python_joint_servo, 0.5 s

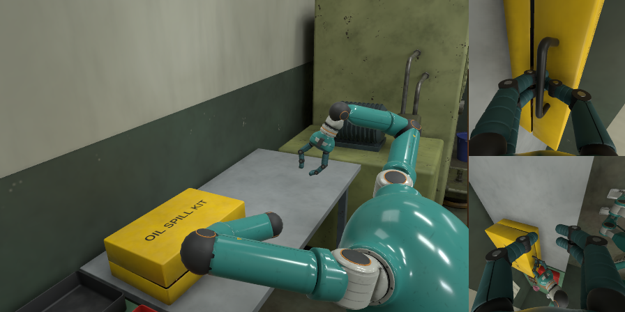R joints 122 116 -59 130 119 -81 -134, 393 -289 1086, 39 24 -89, -91 0 -40, 28, tips 0 -23 145, 12 22 147, -12 22 146. L joints 124 63 -94 137 35 -88 -69, 545 109 960, 86 0 -51, 51 1 86, 0, tips 0 -2 141, 12 -6 145, -12 -6 145. Torso joints 384. Base. Camera -75 895 1643, 52 -77 -37, -84 -53 -6
right.servo_j([2.131, 2.030, -1.024, 2.271, 2.078, -1.419, -2.343])
right.gripper.move(0.028)
right.move_thumb(0.000, -0.023, 0.145)
right.move_index(0.012, 0.022, 0.147)
right.move_middle(-0.012, 0.022, 0.146)
left.servo_j([2.161, 1.094, -1.638, 2.384, 0.609, -1.538, -1.212])
left.gripper.move(0.000)
left.move_thumb(0.000, -0.002, 0.141)
left.move_index(0.012, -0.006, 0.145)
left.move_middle(-0.012, -0.006, 0.145)
torso.move(0.384)
base.move(0.000, 0.000, 0.000)

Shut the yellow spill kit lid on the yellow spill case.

right.servo_j([2.132, 2.032, -1.024, 2.273, 2.079, -1.419, -2.343])
right.move_index(0.012, 0.021, 0.147)
right.move_middle(-0.012, 0.023, 0.147)
left.servo_j([2.134, 1.081, -1.656, 2.396, 0.564, -1.556, -1.188])
left.move_thumb(0.000, -0.014, 0.133)
left.move_index(0.012, 0.008, 0.137)
left.move_middle(-0.012, 0.008, 0.138)
